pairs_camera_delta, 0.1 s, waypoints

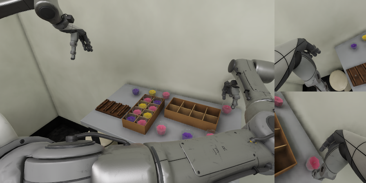R 437 48 779, 6 85 52, -2 -52 85, 39, tips 12 13 134, 16 89 136, 7 47 81, -11 44 71. L -260 -183 767, 6 85 52, -33 51 -80, 104, tips 9 10 133, 25 -112 135, 6 -113 135, -11 -113 131. Base. Camera 1339, -6 -85 -52

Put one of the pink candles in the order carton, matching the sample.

R: position x=+0 y=+11 z=+6 rotation rx=+0.1 ry=-0.1 rz=-0.3 grip=-5 thumb thumb_x=+1 thumb_y=+3 thumb_z=+0 index index_x=+0 index_y=-4 index_z=+0 middle middle_x=+0 middle_y=+0 middle_z=+0 ring ring_x=+0 ring_y=+0 ring_z=+0 | L: position x=+0 y=+0 z=+0 rotation rx=+0.0 ry=+0.1 rz=+0.0 | base forward=+0 left=+0 turn_left=+0.0
